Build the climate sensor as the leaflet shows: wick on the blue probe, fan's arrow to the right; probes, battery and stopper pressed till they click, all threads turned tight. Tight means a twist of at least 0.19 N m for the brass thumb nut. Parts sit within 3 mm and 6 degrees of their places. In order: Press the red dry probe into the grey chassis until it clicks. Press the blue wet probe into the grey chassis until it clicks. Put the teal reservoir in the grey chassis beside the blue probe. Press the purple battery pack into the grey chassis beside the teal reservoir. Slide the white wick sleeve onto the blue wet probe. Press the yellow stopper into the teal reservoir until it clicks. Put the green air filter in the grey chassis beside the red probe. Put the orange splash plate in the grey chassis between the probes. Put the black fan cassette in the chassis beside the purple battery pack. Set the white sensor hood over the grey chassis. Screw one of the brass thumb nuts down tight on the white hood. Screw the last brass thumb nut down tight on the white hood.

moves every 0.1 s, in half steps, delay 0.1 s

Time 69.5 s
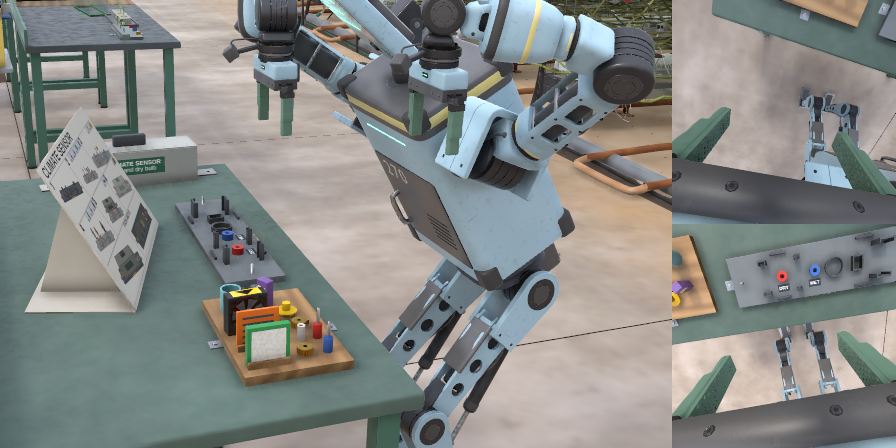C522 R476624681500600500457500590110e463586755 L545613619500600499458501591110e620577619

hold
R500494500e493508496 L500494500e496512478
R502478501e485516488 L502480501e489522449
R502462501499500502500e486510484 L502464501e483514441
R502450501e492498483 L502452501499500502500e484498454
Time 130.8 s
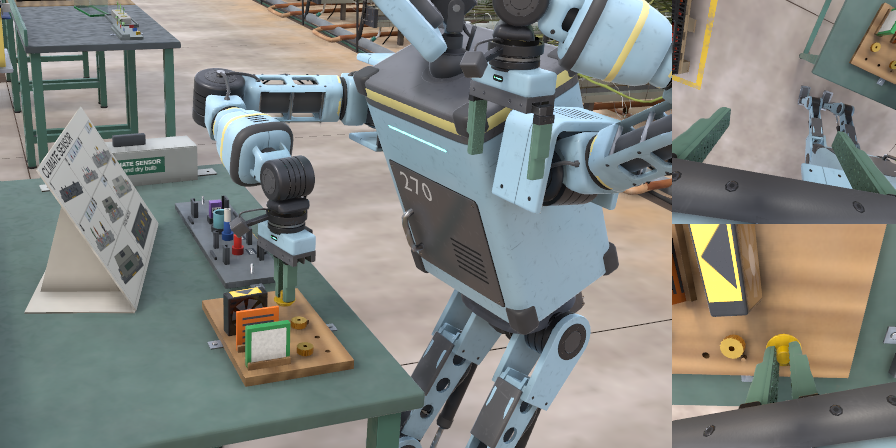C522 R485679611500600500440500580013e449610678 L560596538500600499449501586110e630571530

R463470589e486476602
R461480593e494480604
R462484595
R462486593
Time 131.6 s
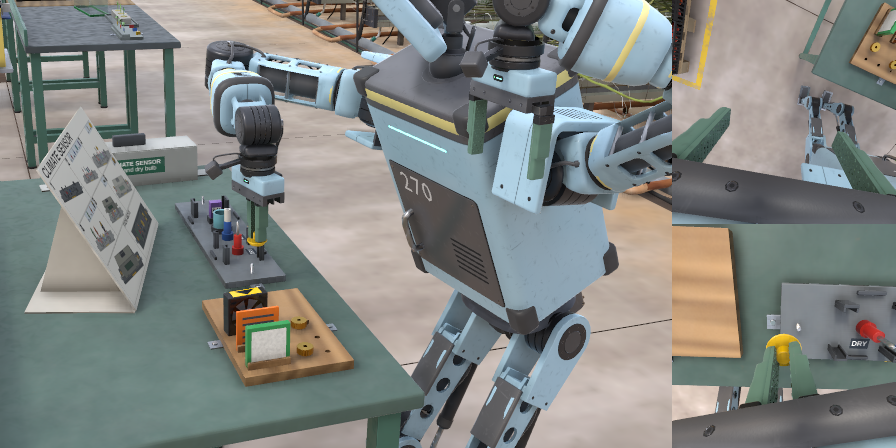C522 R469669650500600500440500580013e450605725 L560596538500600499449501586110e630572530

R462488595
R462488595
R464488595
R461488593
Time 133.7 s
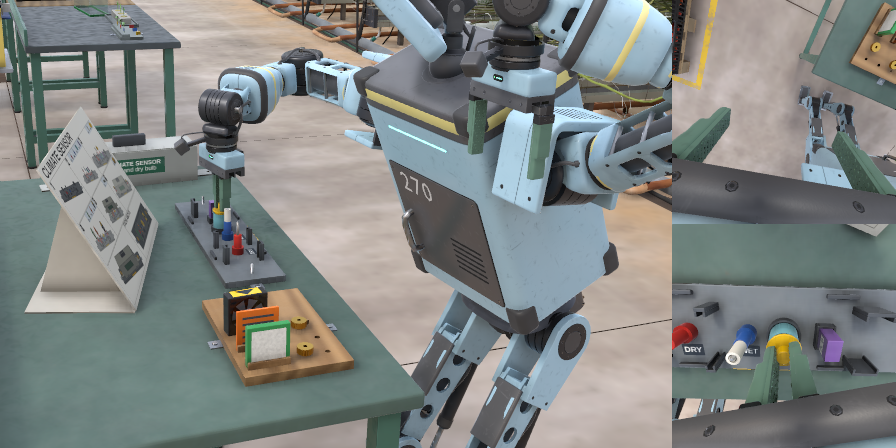C522 R446677705500600500440500580013e486617772 L560596538500600499449501586110e629572530

R500514500
R500520500
R500526500
R500530500
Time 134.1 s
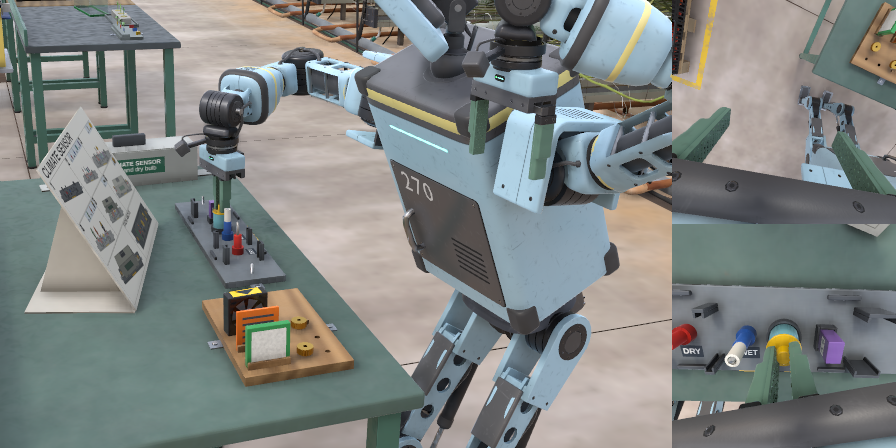C522 R446678705499600500440499580013e485617772 L560596538500600499449501586110e629571530

R500530500
R500528500
R500520500
R500510500
R500504500
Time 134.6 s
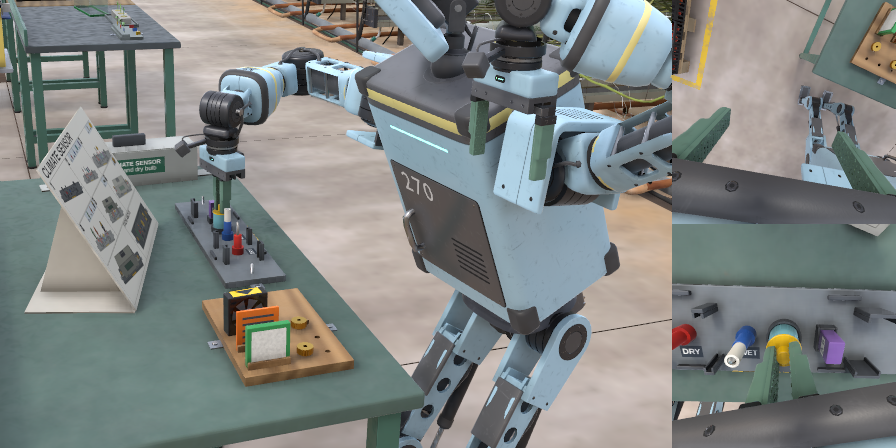C522 R446678705499600500440499580013e485617772 L560596538500600499449501586110e629572530

R500500500
hold
hold
R500500500500500500511
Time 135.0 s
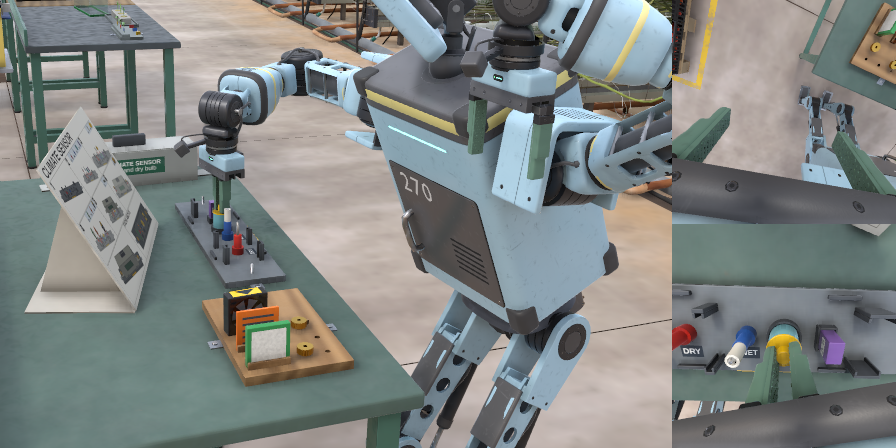C522 R446678705500600500440500580013e485617772 L560596538500600499449501586110e629572530

hold
hold
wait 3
R502470492
R506444480500502500500
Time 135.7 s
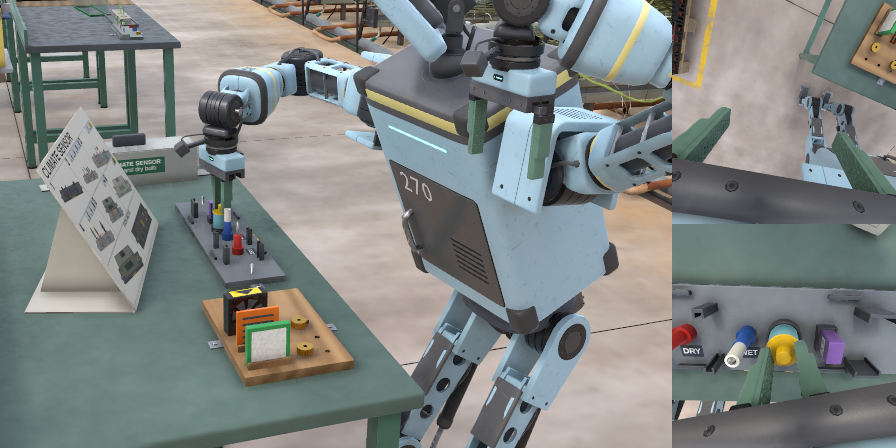C522 R446678705500600500440500580024e486617772 L560596538500600499449501586110e630572530

R513448448500504500500
R519466418500504500500
R522482404500504500500
R524492402500506500500e425472431
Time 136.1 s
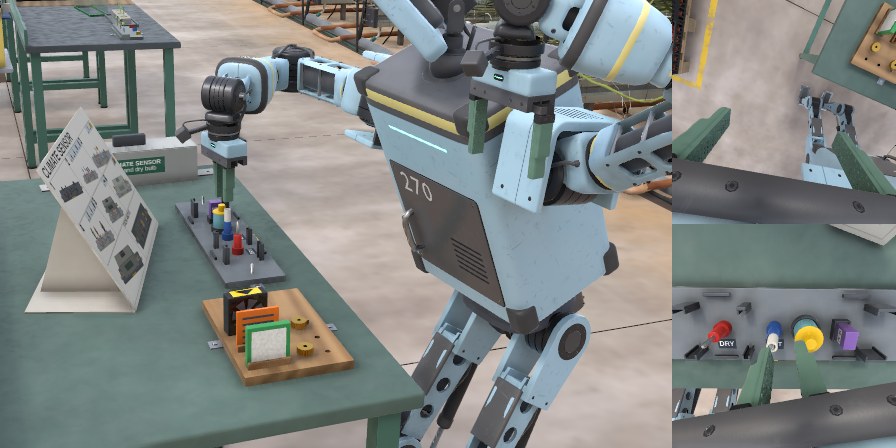C522 R449667695499600500442499582024e478614766 L560596538500600499449501586110e630572530

R524496402498506500500e429468421
R524496402498504500500
R524498402500504498500
R524500400500506498500
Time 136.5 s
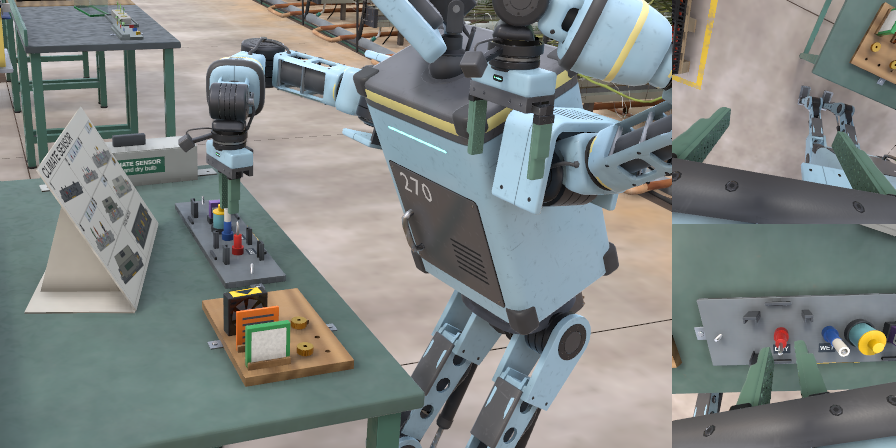C522 R454666673499600500445499584024e462608750 L560596538500600499449501586110e629572530

R524500400498506500500
R524498402498504500500e460484401
R524498402500504500500e468480393
R522498402500506500500e476486390
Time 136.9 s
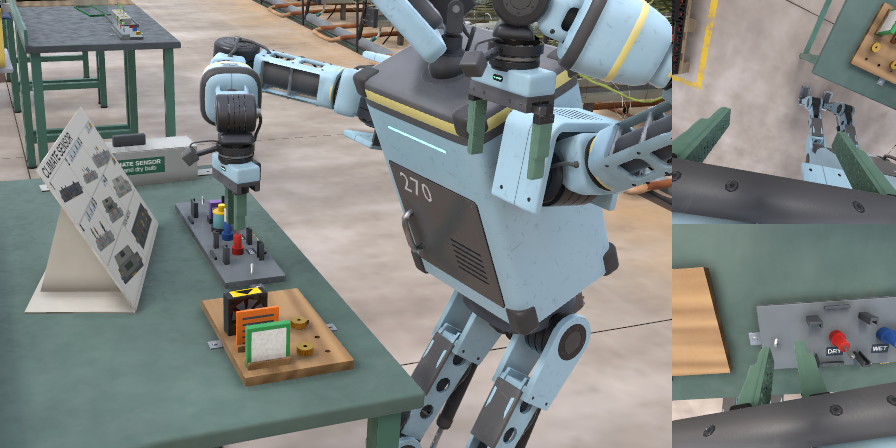C522 R460666650500600500449500586024e450604727 L560596538500600499449501586110e629572530

R522500402498506500500e484490396
R524500402498504500500
R524496402498504500500
R524498402500504500500
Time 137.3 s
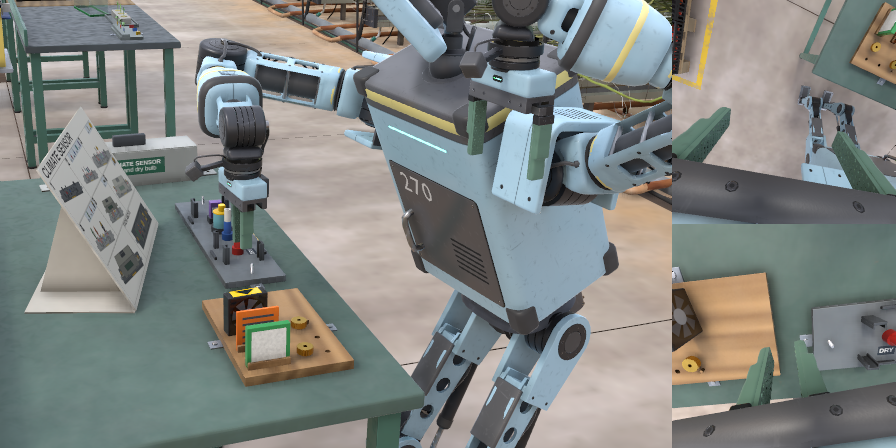C522 R465665628500600500452499588024e446601703 L560596538501600499449501586110e629572530

R524500402500504500500
R524498402498506500500e520496400
R522498402498506500500
R522498402498504500500
